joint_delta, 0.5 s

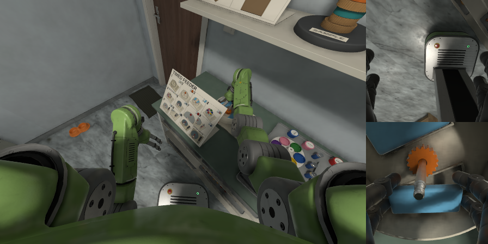R joints 8 50 2 46 142 118 18, 677 -273 56, 4 2 -100, -41 91 0, 63, tips 18 -39 147, 18 39 147, -18 53 147, -18 -58 146. L joints 3 -64 90 91 111 159 -163, 325 212 129, 0 0 -100, 0 -100 0, 126, tips 18 74 147, 18 -74 147, -18 -74 147, -18 74 147. Torso joints 699. Base. Camera 102 4 731, 53 3 -85, 6 -100 0

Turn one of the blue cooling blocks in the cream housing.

R496477525507490522310499t500500500i500500500m500486501r500511501 B500500500
